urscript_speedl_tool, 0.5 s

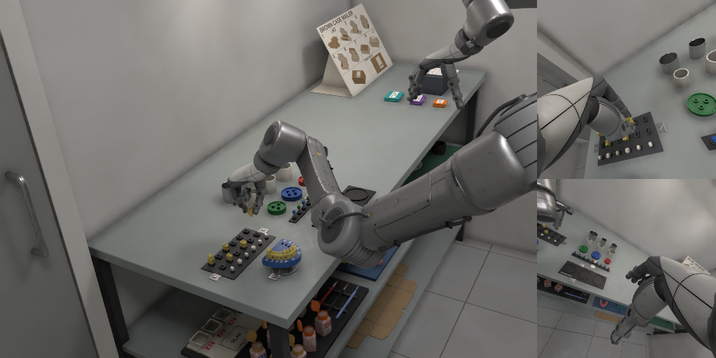R 359 535 1306, 0 100 0, -72 0 70, 104, tips 9 -10 133, 25 112 135, 7 113 135, -11 113 131. L -106 751 1220, 0 100 1, 94 0 -35, 2, tips 16 -37 134, 17 -63 135, 7 -47 71, -11 -45 63. Base. Camera 843, -4 48 88, 100 8 0

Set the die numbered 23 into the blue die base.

speedl(in_tool([0.000, -0.001, 0.000, 0.00, 0.00, 0.00]), a=5) # right
rq_move(0) # right
set_thumb([0.000, 0.000, 0.000]) # right
set_index([0.000, 0.000, 0.000]) # right
set_middle([0.000, 0.000, 0.000]) # right
set_ring([0.000, 0.000, 0.000]) # right
speedl(in_tool([-0.075, 0.122, -0.012, 0.01, 0.00, -0.66]), a=5) # left
rq_move(255) # left
set_thumb([0.000, 0.000, 0.000]) # left
set_index([0.000, 0.000, 0.000]) # left
set_middle([0.000, 0.000, 0.000]) # left
set_ring([0.000, -0.002, -0.004]) # left
set_base([0.000, 0.000, 0.000])
